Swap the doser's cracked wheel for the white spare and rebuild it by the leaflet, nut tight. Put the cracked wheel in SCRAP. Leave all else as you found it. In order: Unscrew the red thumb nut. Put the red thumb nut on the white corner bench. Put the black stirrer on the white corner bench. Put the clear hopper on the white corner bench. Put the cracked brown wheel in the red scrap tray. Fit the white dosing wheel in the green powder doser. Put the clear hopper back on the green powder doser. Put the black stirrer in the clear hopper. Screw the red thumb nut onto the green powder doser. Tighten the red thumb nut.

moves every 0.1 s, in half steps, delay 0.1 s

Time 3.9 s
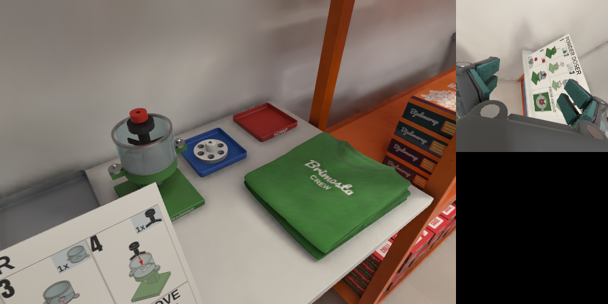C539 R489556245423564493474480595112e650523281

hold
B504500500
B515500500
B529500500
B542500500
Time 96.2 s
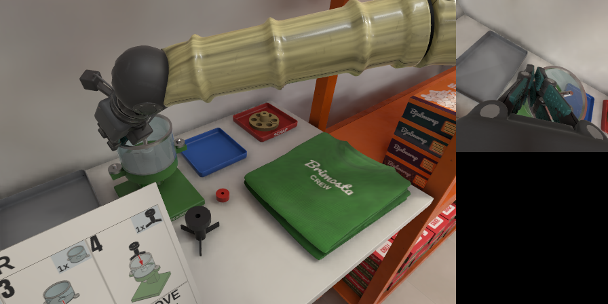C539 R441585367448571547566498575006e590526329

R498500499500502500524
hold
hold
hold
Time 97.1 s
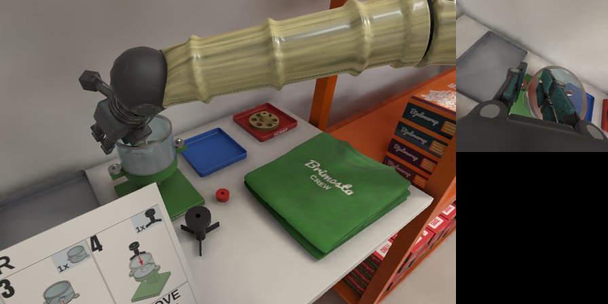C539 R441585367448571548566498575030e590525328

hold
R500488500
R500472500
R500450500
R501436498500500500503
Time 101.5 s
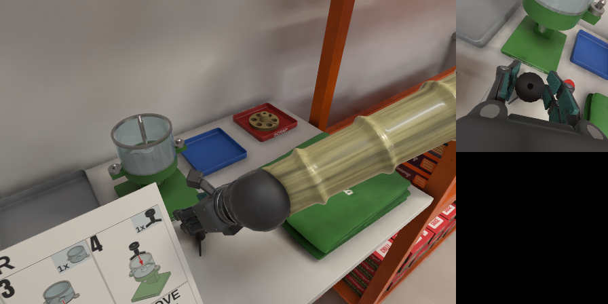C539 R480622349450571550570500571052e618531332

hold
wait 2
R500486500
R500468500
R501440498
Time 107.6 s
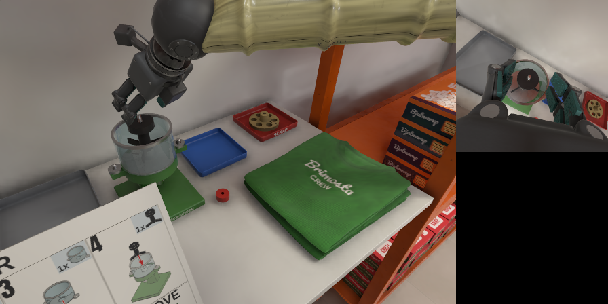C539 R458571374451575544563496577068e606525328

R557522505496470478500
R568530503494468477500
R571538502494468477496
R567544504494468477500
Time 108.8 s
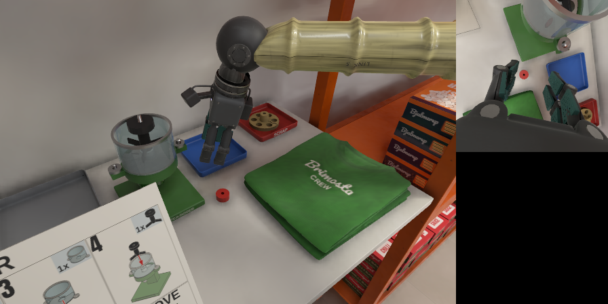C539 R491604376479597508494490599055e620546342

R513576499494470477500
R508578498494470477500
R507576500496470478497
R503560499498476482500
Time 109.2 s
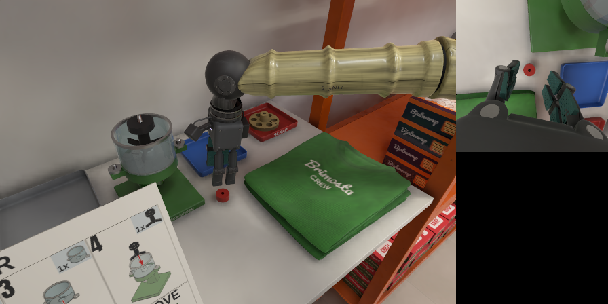C539 R493618376492600502473496596053e615551345

R500540500499486487500
R500516500499494494500
hold
R500500500
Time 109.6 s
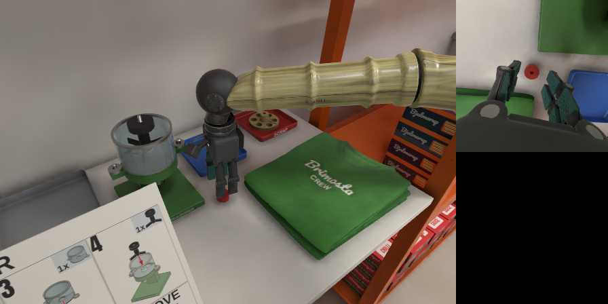C539 R493626376500600500463500593052e610554347

hold
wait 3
R498510499
R498522499
R498536499
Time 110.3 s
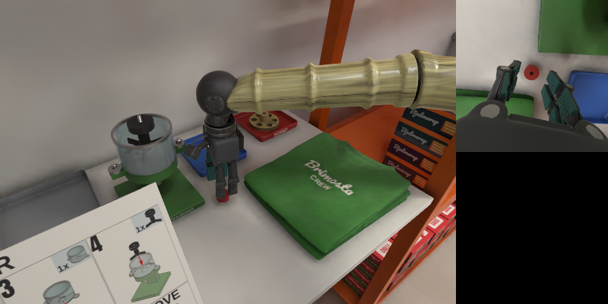C539 R493628376500600500464500593052e609555348

R500544500
R501538498
R501526498
R498512499
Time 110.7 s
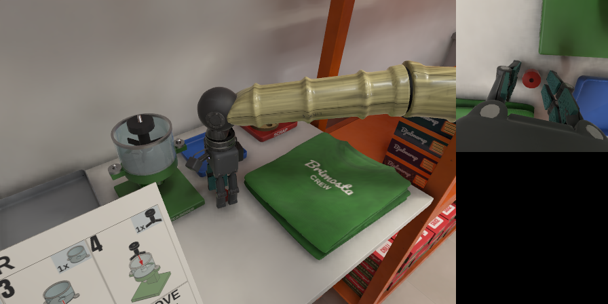C539 R493635376500600500464500593052e609557349

hold
hold
R501498498500500500468
hold
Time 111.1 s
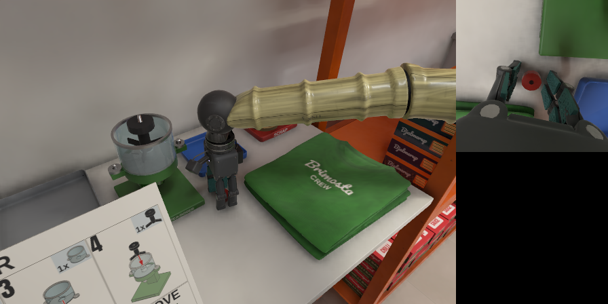C539 R493636376500600500464500593052e609558349

hold
hold
hold
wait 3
R500486500
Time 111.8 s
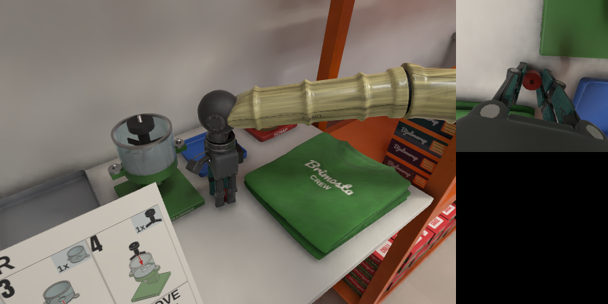C539 R493636376500600500464500593031e609558349

R500470500500498500500
R498446499500490500500
R499428497501482498500
R498420499501474498500
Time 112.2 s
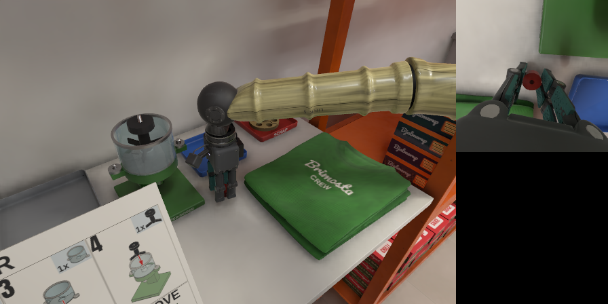C539 R493630376500600500461500592031e609556348

R497422501500468500500
R496430499500464500500
R493430500500462500500
R490432501500464500500
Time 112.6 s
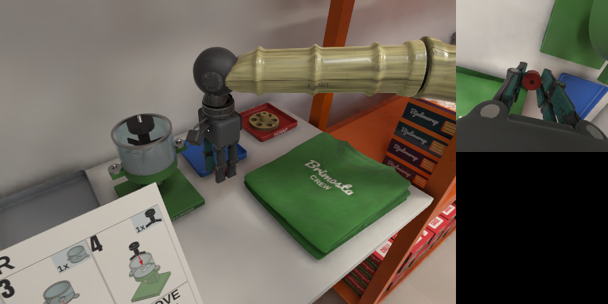C539 R492612376500600500438500578031e609550345

R487434501500464500500
R487440501500464500500
R484440502501464498500
R480442501501464498500
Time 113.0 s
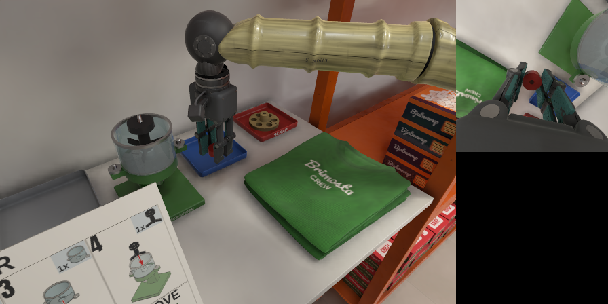C539 R490598376500600500419500558031e605547344

R476444500500464500500
R474450502502464501500
R472452503502464501500
R469454503500464500500
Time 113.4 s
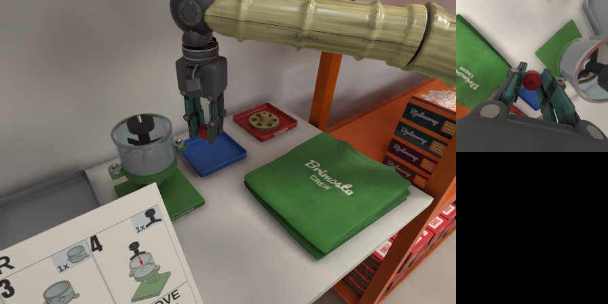C539 R485587376500600500407500537031e600546343

R464456503500462500500
R461462505503462499500
R459464504503464499500
R454468503500464500500
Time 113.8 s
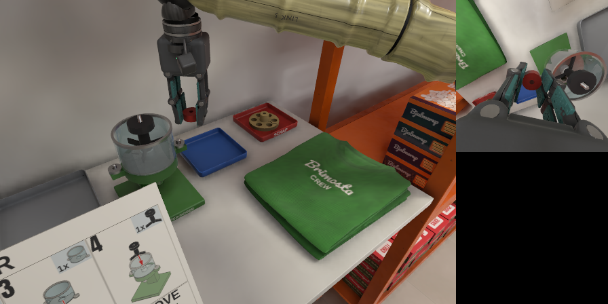C539 R477576378500600500400500506031e588544342

R452472506500464500500
R447478508502464501500
R443480505502464501500
R439484505502464501500
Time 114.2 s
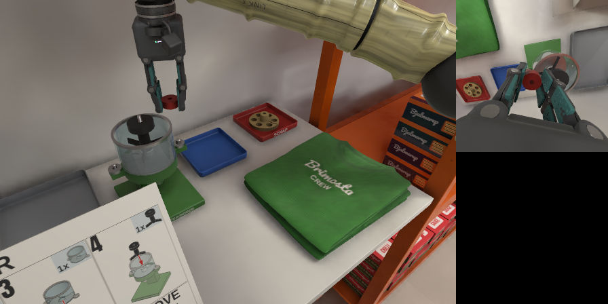C539 R466571379500600500402500479031e574545340

R436488505503464499500
R435496507501466498500
R441500506500470500500
R461510505502480501500
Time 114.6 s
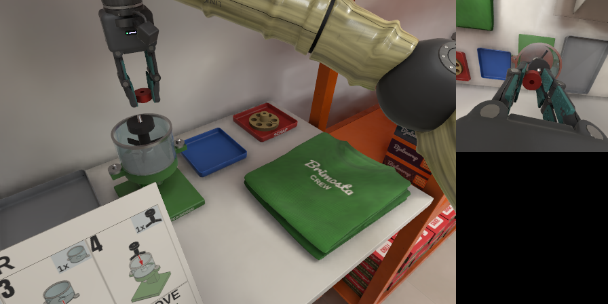C539 R452569380500600499411500454031e556547335

R482518502
R496514499502498501500
hold
hold
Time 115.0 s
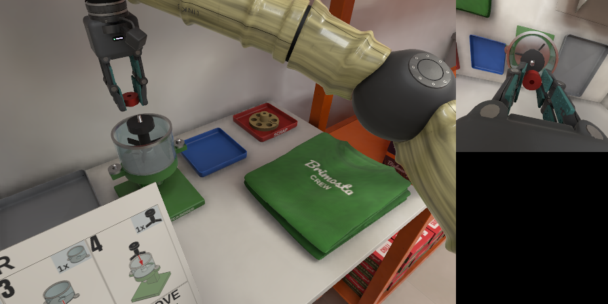C539 R448571381500600500415500448031e554549335

R500498500
hold
hold
hold
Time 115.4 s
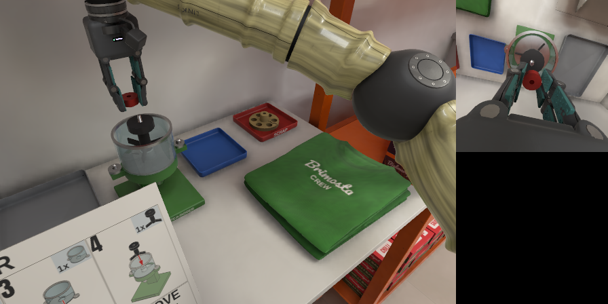C539 R448571381500600500415500448031e554549335

R508500491
R518504483
R521508483
R517512485
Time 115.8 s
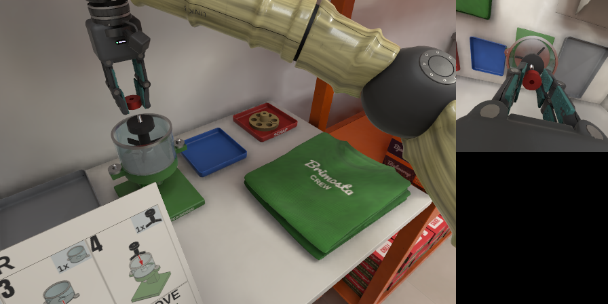C539 R451572379500600501415500448031e558548336

R508516491
R502518497
R500518500
R500516500
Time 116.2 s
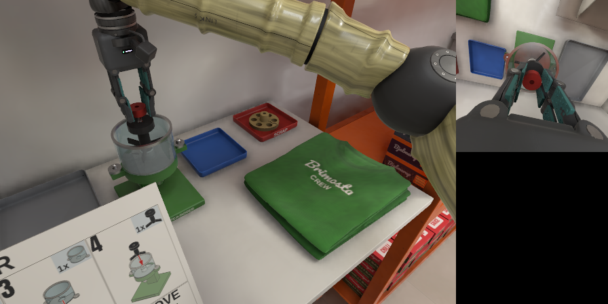C539 R452576377500600500415500448031e562549339

R500508500
R500502500
hold
hold
R500502500500544500500
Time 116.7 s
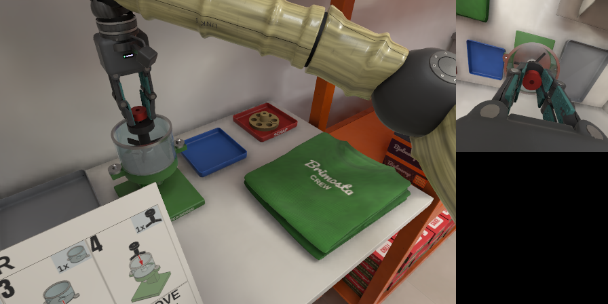C539 R452577377500600500415500448031e563550339

R500502500500586500500
R500502500500602500500
R500502500498604499500
R502502501498606499500
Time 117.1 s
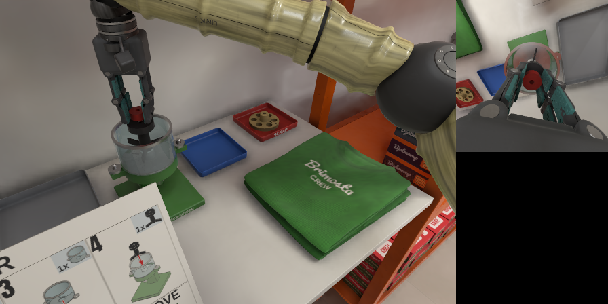C539 R452577377500600500401500516031e563546337

R502502501500604500500
R502502501498604499500
R502502501498604499500
R503504499500604500500
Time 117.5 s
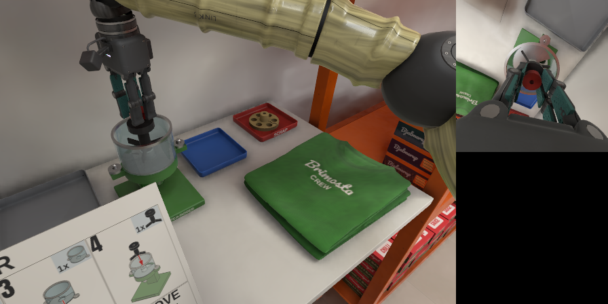C539 R452577377500600500442500581031e563542335

R503504499498604499500
R503504499498604499500
R503504499498604499500e496472481
R503504499497604498500
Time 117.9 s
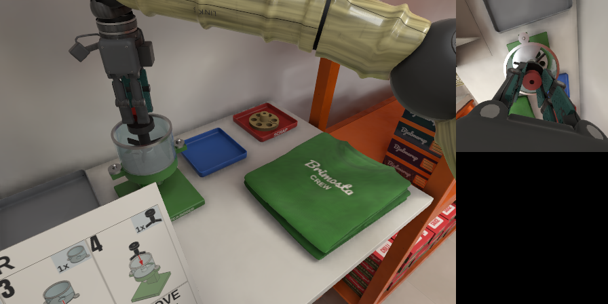C539 R452577377499600501516500599031e563537331

R503504499497604498500
R503504499498604499500
R501504498498604499500
R501504498498604499500
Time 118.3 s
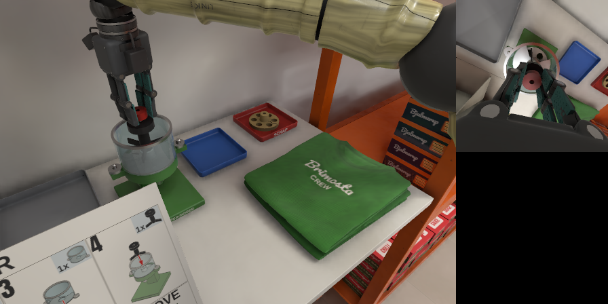C539 R452577378500600501581500558031e561532327

R501504498498604499500
R501504498497604501500
R501504498497604501500
R501504498497604501500e488474471
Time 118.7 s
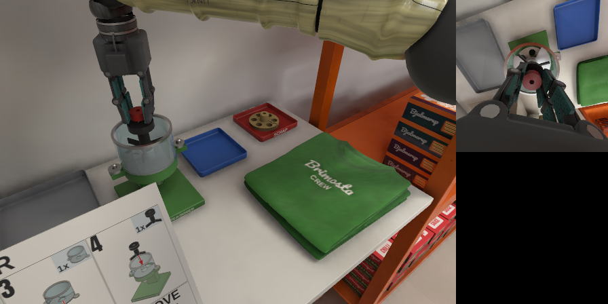C539 R452577378500600501600500493031e560529324

R501504498498604499500
R501504498498604499500
R501504498498604499500
R501504498498604499500
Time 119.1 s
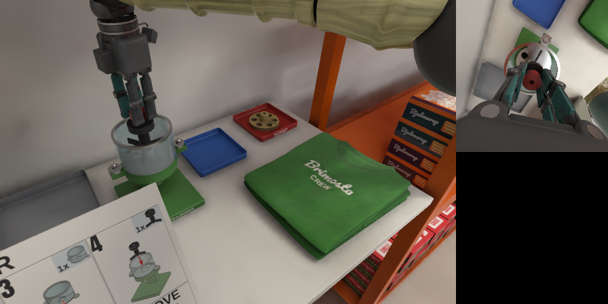C539 R452577378499600500566501425030e557523317

R499504497498598499500
R498504499498560499500
R500504500498522499500
hold
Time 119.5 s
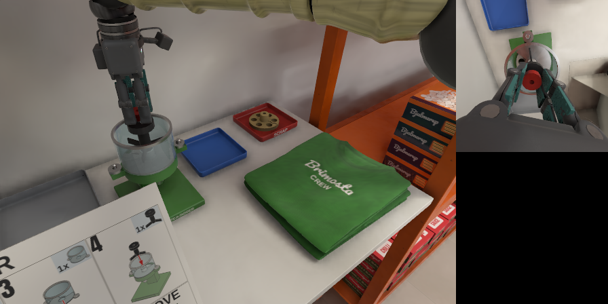C539 R453577378499600501515501401030e555520312

hold
R500504500498498499512
hold
hold
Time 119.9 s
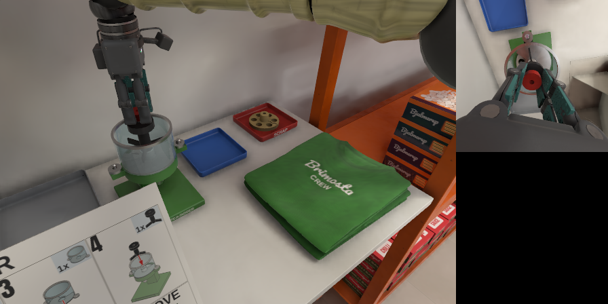C539 R453578378499600500515501401042e555520312

hold
R499498497500492500500
R499498497500456500500
R500500500501418498500
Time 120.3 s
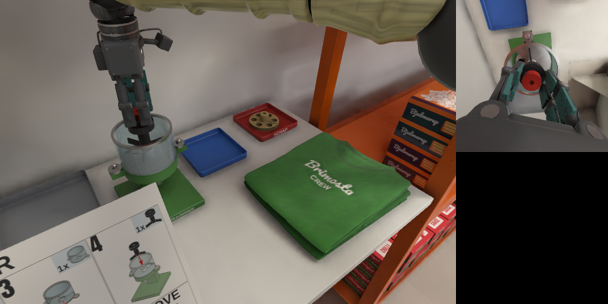C539 R453578377500600500521500402043e555520312

R499500502500400500500
R500498500500396500500
R501498498502396501500
R500498500502396501500
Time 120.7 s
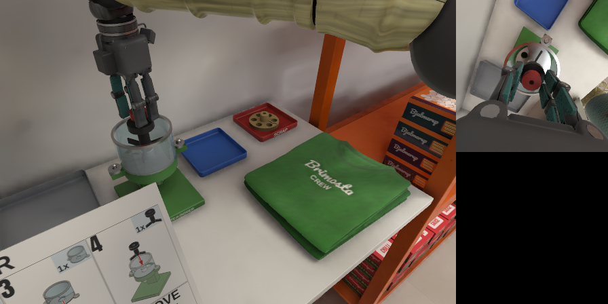C539 R453577377500600500587500451043e559525320

R498500499500396500500
R498500499500398500500
R500500500500398500500
R501498498500396500500
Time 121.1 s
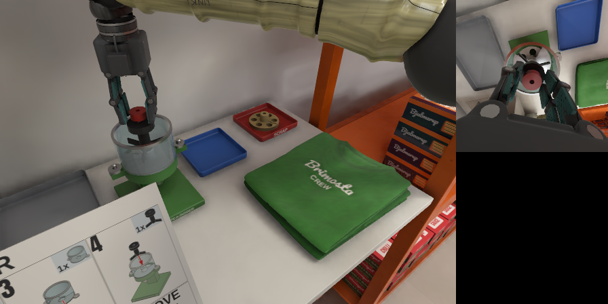C539 R452577377500600500596500526043e561531326

R498500499500396500500
R500500500500398500500
R500500500502398501500
R500500500502396501500
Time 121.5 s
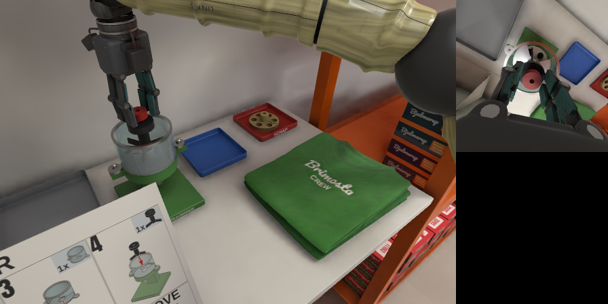C539 R452577377500600500550500587043e563536331

R499500497500396500500
R498500499500396500500
R500500500500396500500e499516512
R500500500500398500500
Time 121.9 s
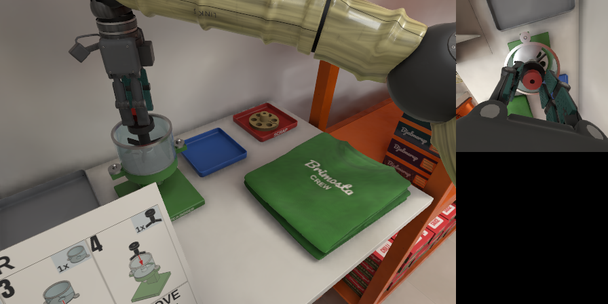C539 R452577377500600500474500596043e563541334

R499498497502398501500
R500500500503396499500
R500500500501396498500
R498498499500396500500
